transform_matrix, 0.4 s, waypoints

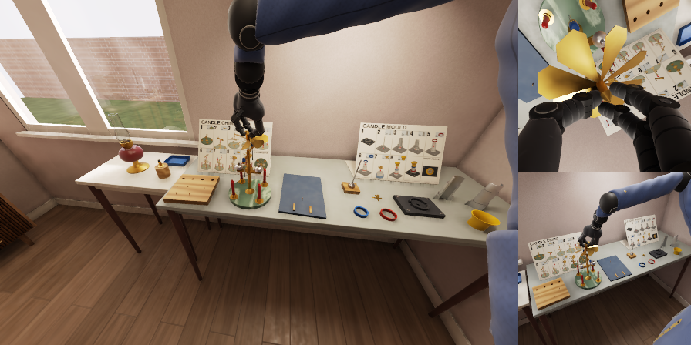R 788 -55 1124, 52 0 -85, 58 74 35, 1, tips 0 -15 176, 15 16 178, -15 1 175. Base. Head -7 34. Camera 144 -15 1375, 82 -10 -57, -12 -99 0
matrix: -0.627 0.577 0.523 0.788 0.676 0.737 -0.002 -0.055 -0.386 0.353 -0.852 1.124; gripper: 0.001; thumb: 0.000 -0.015 0.176; index: 0.015 0.016 0.178; middle: -0.015 0.001 0.175
base: 0.000 0.000 0.000
head: -0.125 0.600

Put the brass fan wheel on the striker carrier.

matrix: -0.583 0.624 0.520 0.787 0.736 0.677 0.013 -0.055 -0.344 0.390 -0.854 1.117; gripper: 0.000; thumb: 0.000 -0.007 0.173; index: 0.015 0.003 0.173; middle: -0.015 0.003 0.175
